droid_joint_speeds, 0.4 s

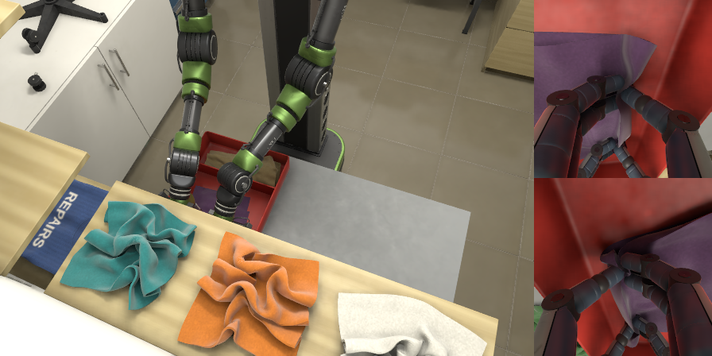R joints -16 21 56 -19 -28 -146, 665 -62 31, 18 12 -98, -98 5 -17, 0, tips 0 -8 143, 12 7 145, -12 8 145. L joints -18 21 55 -21 -28 -143, 663 44 31, 18 -13 -97, 98 5 17, 0, tips 0 7 145, 12 -7 146, -12 -7 146. Torso joints 748. Base. Camera 971 418 1183, -42 -25 -88, -39 92 -8

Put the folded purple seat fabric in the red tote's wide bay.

[-0.02, -0.06, 0.08, -0.13, 0.04, 0.12, 0.83, 0.000, -0.048, 0.011, 0.000, 0.042, 0.008, 0.000, 0.042, 0.008, -0.01, -0.05, 0.06, -0.11, 0.03, 0.08, 0.88, 0.000, 0.042, 0.005, 0.000, -0.036, 0.004, 0.000, -0.036, 0.004, 0.000, 0.000, 0.000, 0.000]
